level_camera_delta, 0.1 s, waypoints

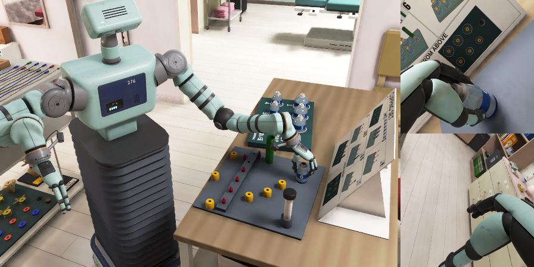R -405 693 792, 0 100 0, 59 0 -81, 81, tips 13 -10 103, 18 89 104, 3 90 105. L 342 876 1110, 0 100 0, -91 0 42, 33, tips 13 -16 104, 20 -61 105, 5 -61 105. Base. Camera 925, -2 53 85, 100 3 0

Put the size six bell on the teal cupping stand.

R500500501 L500500500500500500485t501487497i499509498m500507498 B500500500
